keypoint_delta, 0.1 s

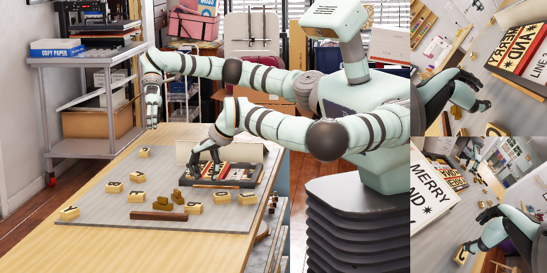R -169 497 2029, 1 100 0, -12 0 -99, 54, tips 13 6 105, 18 72 106, 4 72 105. L -17 555 1677, 0 100 0, 89 0 -46, 31, tips 13 -18 105, 18 -61 105, 4 -61 105. Base. Camera 617, -1 26 97, 100 3 0

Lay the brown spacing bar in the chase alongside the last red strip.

R500500500499500495500500504t500500500i500500500m500500500 L479500460500500521497500474t500500500i500500500m500499500 B500500500
